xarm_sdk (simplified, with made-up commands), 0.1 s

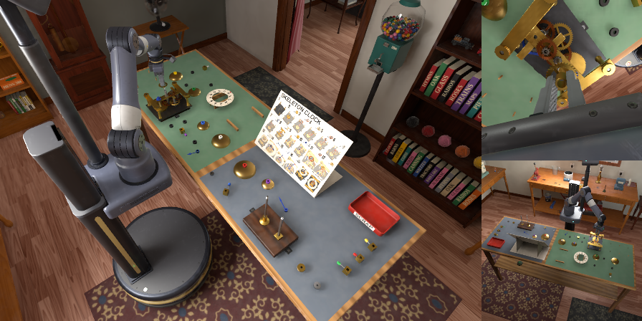R 406 419 187, 0 0 -100, -44 -90 0, 17. Base. Camera -60 -873 1099, 39 51 -77, 79 -61 -1
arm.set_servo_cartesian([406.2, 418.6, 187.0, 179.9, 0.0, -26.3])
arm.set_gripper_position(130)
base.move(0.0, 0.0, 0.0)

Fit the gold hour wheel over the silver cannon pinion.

arm.set_servo_cartesian([407.6, 419.6, 183.3, 179.9, 0.0, -26.3])
arm.set_gripper_position(77)
base.move(0.0, -0.4, 0.0)
